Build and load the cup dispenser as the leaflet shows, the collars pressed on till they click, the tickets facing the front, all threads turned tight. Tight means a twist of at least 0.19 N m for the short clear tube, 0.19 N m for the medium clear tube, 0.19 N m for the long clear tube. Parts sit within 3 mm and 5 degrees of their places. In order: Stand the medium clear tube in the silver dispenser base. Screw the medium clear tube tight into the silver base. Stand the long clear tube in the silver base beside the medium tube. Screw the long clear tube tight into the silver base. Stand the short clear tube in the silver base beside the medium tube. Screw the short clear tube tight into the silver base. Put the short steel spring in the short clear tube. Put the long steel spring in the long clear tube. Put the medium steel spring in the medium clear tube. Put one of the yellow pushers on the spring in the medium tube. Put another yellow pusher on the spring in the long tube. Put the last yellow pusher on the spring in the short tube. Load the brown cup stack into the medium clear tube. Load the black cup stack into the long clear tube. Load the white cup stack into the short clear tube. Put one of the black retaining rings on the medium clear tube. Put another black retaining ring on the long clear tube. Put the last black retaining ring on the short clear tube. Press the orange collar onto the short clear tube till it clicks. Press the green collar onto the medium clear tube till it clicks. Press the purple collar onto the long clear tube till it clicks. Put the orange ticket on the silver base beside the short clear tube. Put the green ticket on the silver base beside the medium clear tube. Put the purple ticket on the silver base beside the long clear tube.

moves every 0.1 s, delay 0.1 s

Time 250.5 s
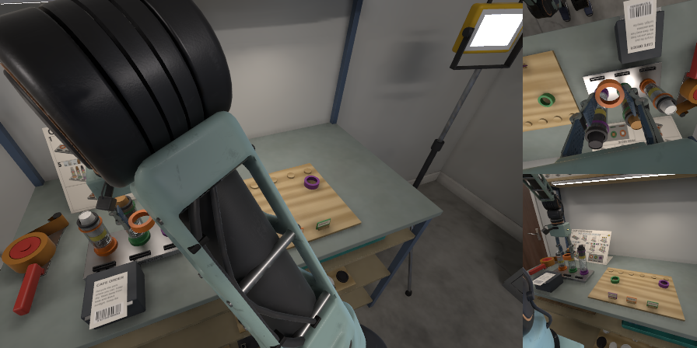C541 R413621348494599512410500457058e474515283

R449488490
R448490496
R449494503
R455500512
R463504520
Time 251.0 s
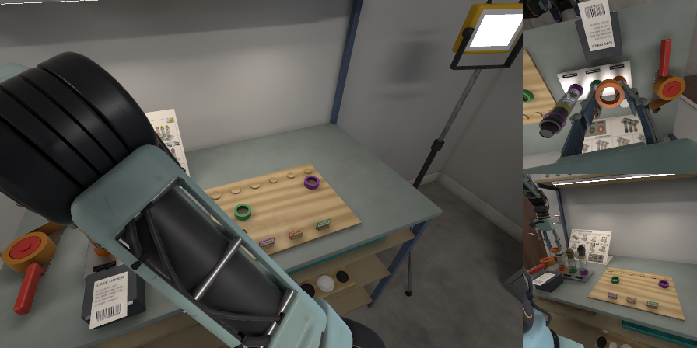C541 R386616347495599512410500456058e458527287

R473507524501500501500
R483509524
R491512515
R497513506
R499509501
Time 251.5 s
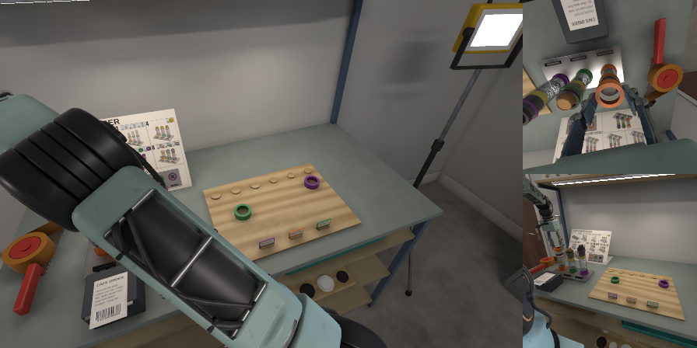C541 R378622356494599512410500457058e451539295

hold
hold
hold
R501505500
R501509500499500500500
R500509500
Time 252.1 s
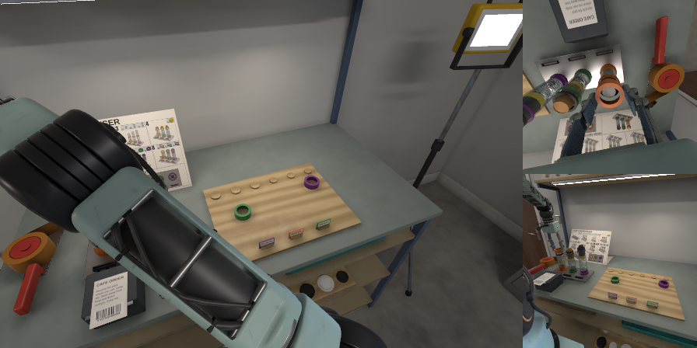C541 R378624356494599512410500456058e451539295

R500506500
R500504500
hold
hold
hold
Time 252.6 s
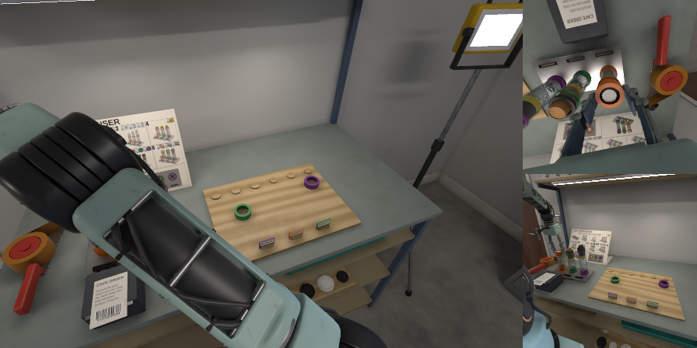C541 R378627356494599512410500456058e450540295

hold
R500505500
R501511499
R501514499
R500513500
R500514500
R500518500
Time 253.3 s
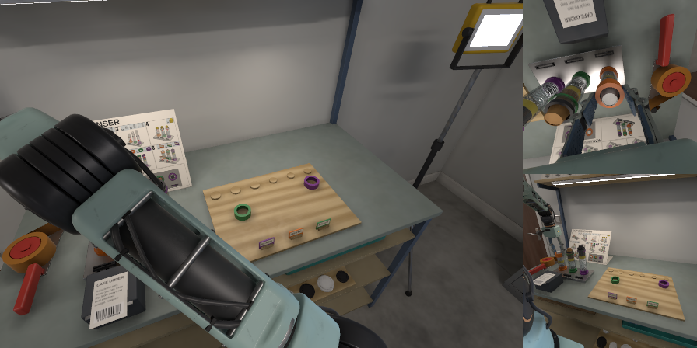C541 R377630357493599512410499456058e449540296

R500518500
R500516500
hold
hold
R500508500
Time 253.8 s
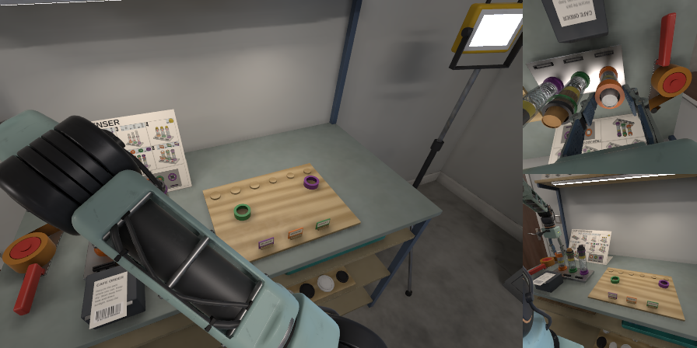C541 R377631357493599513410499456058e449541296

R500502500
R500498500
R500496500
R500495500
hold
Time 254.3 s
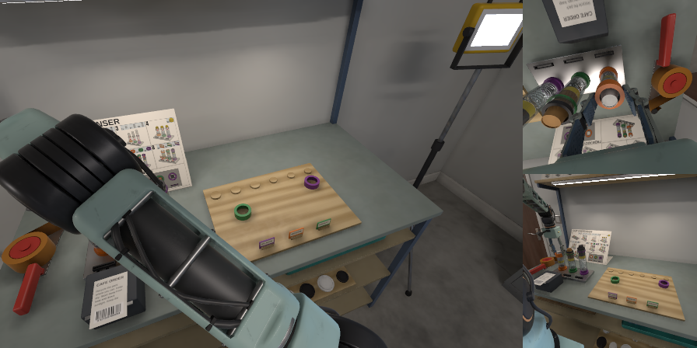C541 R378631356493599512410499456058e450540295

hold
R500496500500500500514
R500497500
hold
hold
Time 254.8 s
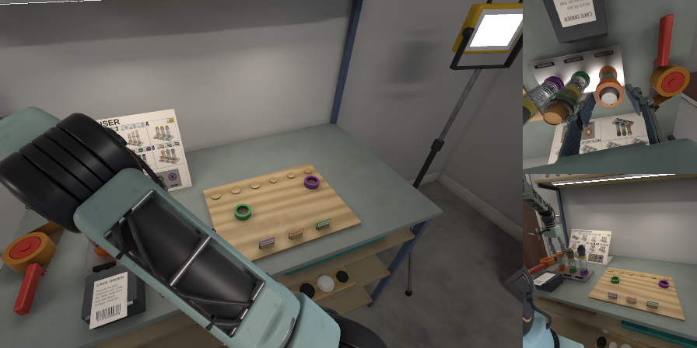C541 R377630356493599512410499456072e450540296

hold
hold
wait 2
R501489500
R501476500
R503465503
